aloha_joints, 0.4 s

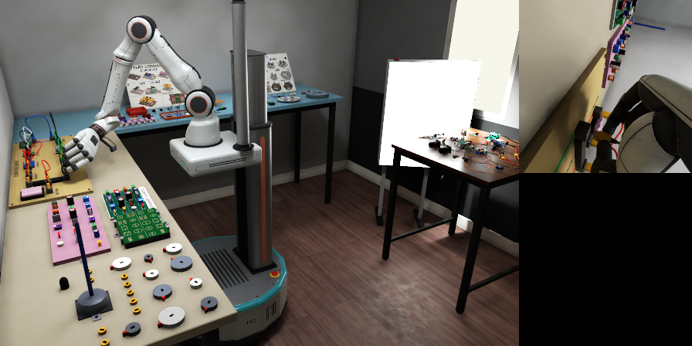R joints 27 29 128 -58 -75 -28, 633 -34 908, 89 5 -45, -4 100 3, 0, tips 25 51 154, 26 81 156, 9 64 89, -14 61 79, -31 59 72. Torso joints 529. Base. Camera 620 1661 1516, -41 -82 -39, -89 45 -2
[0.464, 0.512, 2.239, -1.006, -1.312, -0.480, 0.00, 0.025, 0.051, 0.154, 0.026, 0.081, 0.156, 0.009, 0.064, 0.089, -0.014, 0.061, 0.079, -0.031, 0.059, 0.072, 0.529, 0.000, 0.000, 0.000]

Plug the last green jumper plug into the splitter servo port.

[0.475, 0.536, 2.198, -1.076, -1.332, -0.458, 0.00, 0.026, 0.068, 0.146, 0.029, 0.065, 0.147, 0.009, 0.064, 0.089, -0.015, 0.061, 0.080, -0.031, 0.059, 0.072, 0.529, 0.000, 0.000, 0.000]
